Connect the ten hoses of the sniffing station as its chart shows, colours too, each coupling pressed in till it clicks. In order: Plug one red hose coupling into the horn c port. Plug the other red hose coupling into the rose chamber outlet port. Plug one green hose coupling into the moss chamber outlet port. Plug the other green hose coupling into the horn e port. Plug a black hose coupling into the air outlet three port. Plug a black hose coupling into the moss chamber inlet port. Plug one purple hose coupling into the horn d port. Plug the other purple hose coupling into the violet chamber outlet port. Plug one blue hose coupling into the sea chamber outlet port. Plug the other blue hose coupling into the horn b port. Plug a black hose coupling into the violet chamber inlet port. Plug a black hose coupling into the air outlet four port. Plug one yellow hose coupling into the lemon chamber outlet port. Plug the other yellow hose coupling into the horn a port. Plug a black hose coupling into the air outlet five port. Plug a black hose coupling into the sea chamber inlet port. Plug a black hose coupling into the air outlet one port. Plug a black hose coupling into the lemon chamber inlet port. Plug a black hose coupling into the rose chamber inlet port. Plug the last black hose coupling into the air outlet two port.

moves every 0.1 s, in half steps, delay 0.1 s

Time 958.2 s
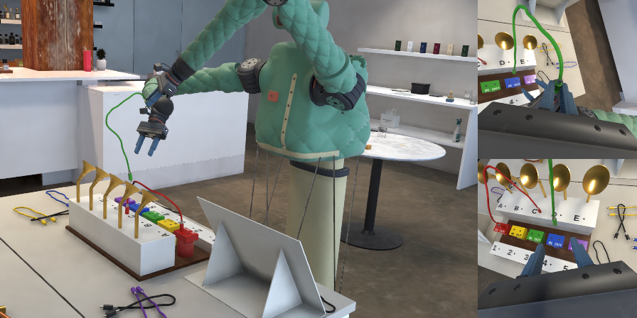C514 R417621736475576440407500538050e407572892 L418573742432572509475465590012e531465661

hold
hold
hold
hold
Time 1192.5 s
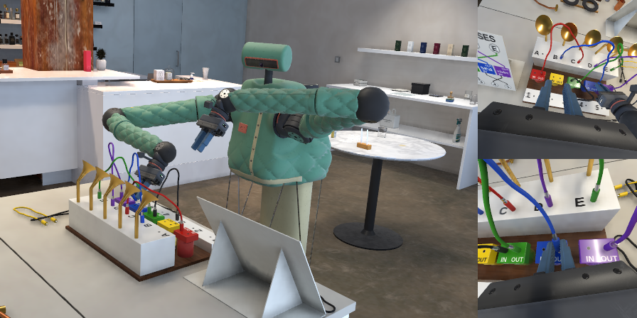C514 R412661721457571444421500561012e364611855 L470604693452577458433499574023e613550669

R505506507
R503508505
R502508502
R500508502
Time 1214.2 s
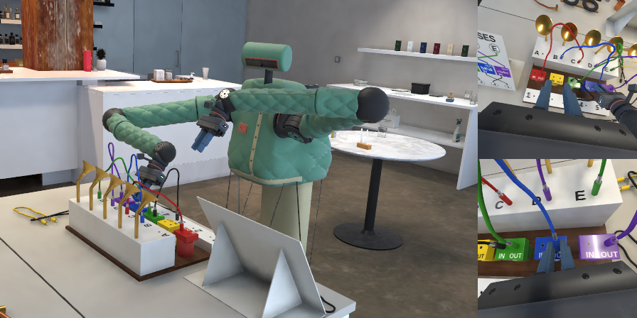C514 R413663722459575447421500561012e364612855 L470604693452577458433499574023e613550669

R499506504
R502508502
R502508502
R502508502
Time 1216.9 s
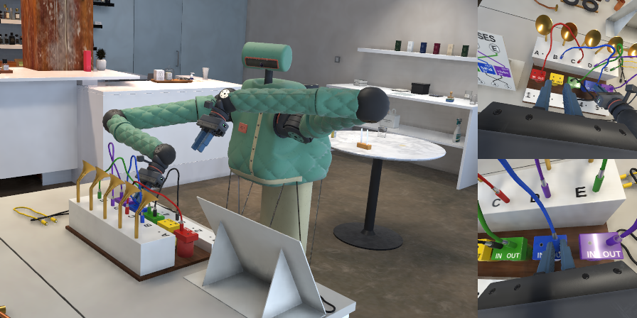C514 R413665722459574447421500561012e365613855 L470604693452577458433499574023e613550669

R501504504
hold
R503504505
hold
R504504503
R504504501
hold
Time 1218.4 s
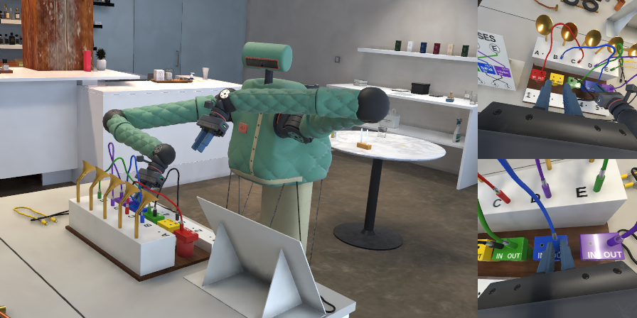C514 R413665722460574447421501561012e364613855 L471604693452577458433499574023e613550669

hold
R499504508
R501504508
R503504508
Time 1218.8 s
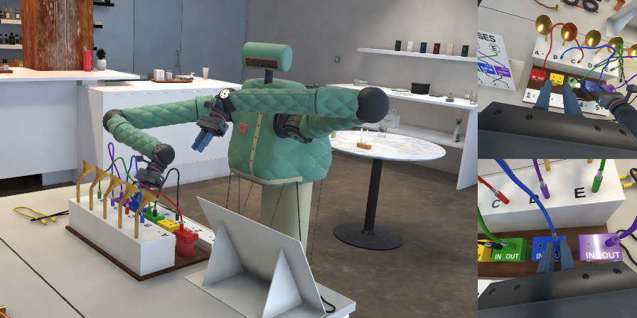C514 R413665723459574446421501561012e364613856 L470604693452577458433499574023e613550669

R507504507
R507504505
R510504503
R510504501
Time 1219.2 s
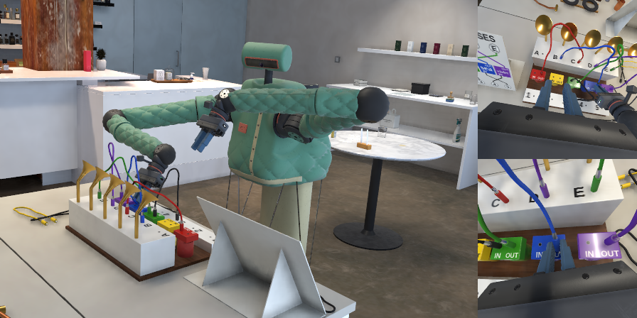C514 R413665723459574447421500561012e364613856 L470604693452577458433499574023e613550669

R510504499
R508504499
R506504497
R503502496
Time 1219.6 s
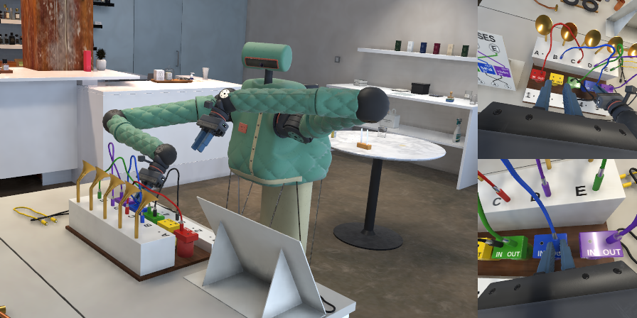C514 R414665723459574447421500561012e365613854 L470604693452577458433499574023e613550669

R500504498
R498504498
R496504499
R494502497
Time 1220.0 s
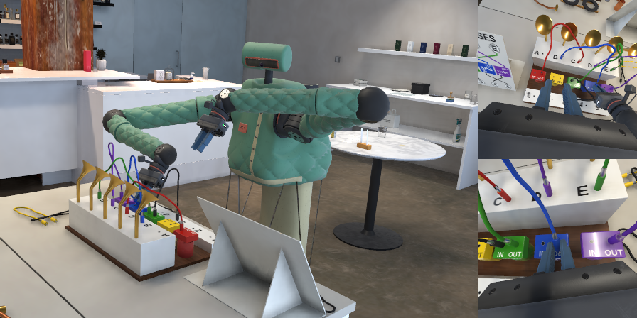C514 R415665722459575447421500561012e365613854 L471604693452577458433499574023e613550669

R492504499
R492504499
R492504501
R490504501
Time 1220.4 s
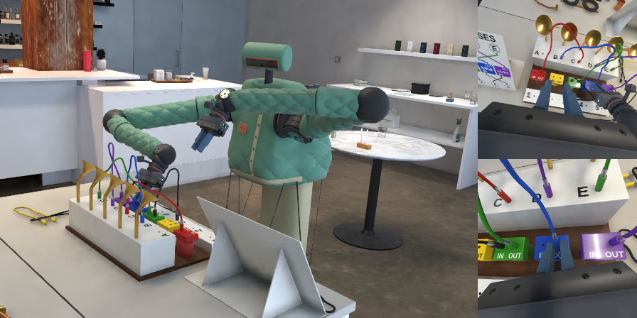C514 R414665721460575447421501561012e365613854 L471604693452577458433499574023e613550669

R490504503
R493504505
R493504505
R495504505
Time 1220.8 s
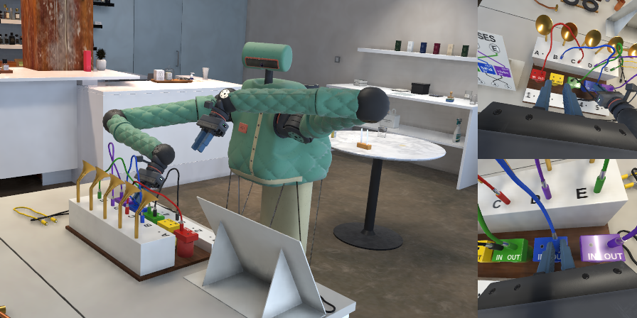C514 R413665721460574447421501561012e365613855 L470604693452577458433499574023e613550669

R495504507
R497504508
R499504508
R499504508
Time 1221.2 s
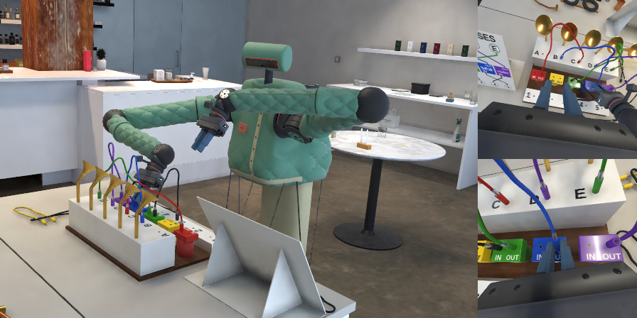C514 R412665722460574446421501561012e364613856 L470604693452577458433499574023e613550669

R501504508
R503504508
R503504508
R505504509
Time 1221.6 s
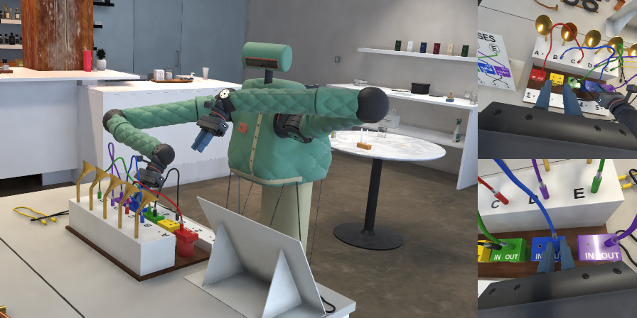C514 R412665723459574446421501561012e364613856 L470604693452577458433499574023e613550669

R505504507
R507504505
hold
R507504505
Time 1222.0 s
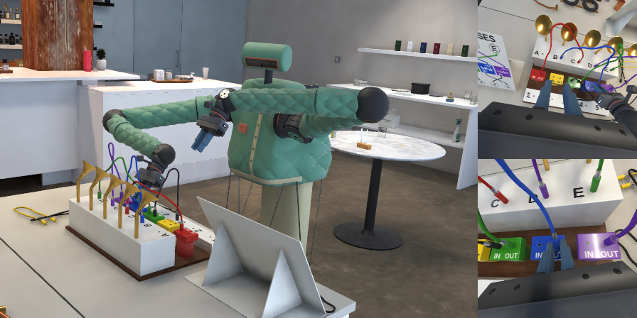C514 R413665723459574447421500561012e364613856 L470604693452577458433499574023e613550669

R507504505
R510504503
hold
hold
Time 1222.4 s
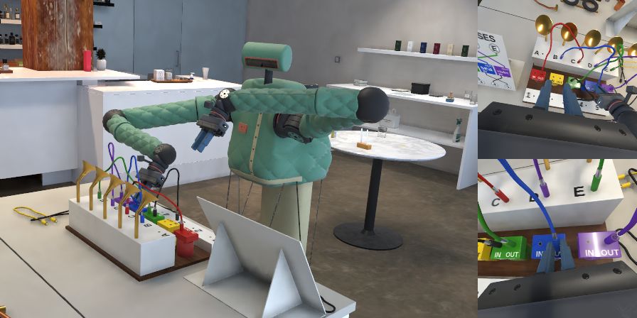C514 R414665723459574447421500561012e364613855 L470604693452577458433499574023e613550669

R506502501
R506504501
R506504499
hold
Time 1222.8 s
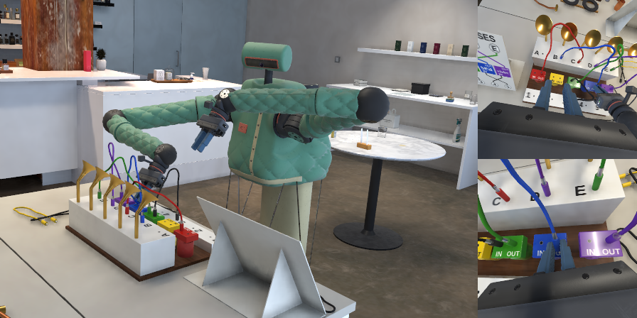C514 R414665723459574447421500561012e365613855 L470604693452577458433499574023e613550669

hold
R502504498
R503504496
hold
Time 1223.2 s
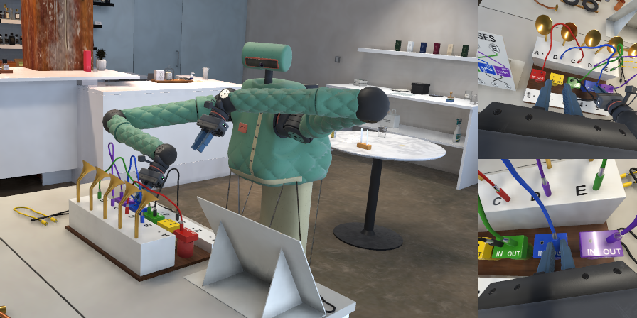C514 R414665723459574447421500561012e365613854 L470604693452577458433499574023e613550669

R500502498
R498502498
R499504496
R496504497
